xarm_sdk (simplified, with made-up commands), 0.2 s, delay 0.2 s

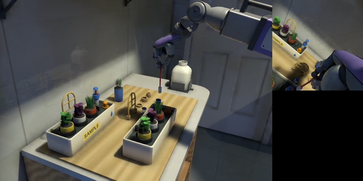R 696 67 255, 1 -1 -100, 96 29 0, 0, tips 15 41 121, 24 56 122, 6 52 121, -8 29 66, -17 31 58. Camera 230 766 519, 59 -70 -41, -75 -66 3
arm.set_servo_cartesian([696.3, 67.0, 255.1, 179.8, 0.5, 106.6])
arm.set_gripper_position(0)
arm.move_thumb(14.7, 40.7, 121.2)
arm.move_index(23.7, 56.4, 121.6)
arm.move_middle(6.4, 52.0, 121.5)
arm.move_ring(-8.2, 28.8, 65.7)
arm.move_little(-16.9, 30.7, 57.9)

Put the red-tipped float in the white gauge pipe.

arm.set_servo_cartesian([689.7, 74.1, 245.3, 180.0, 0.2, 106.8])
arm.set_gripper_position(4)
arm.move_thumb(16.7, 47.4, 118.5)
arm.move_index(22.9, 52.9, 120.7)
arm.move_middle(6.2, 51.0, 121.0)
arm.move_ring(-8.3, 29.1, 64.7)
arm.move_little(-15.9, 30.7, 58.9)
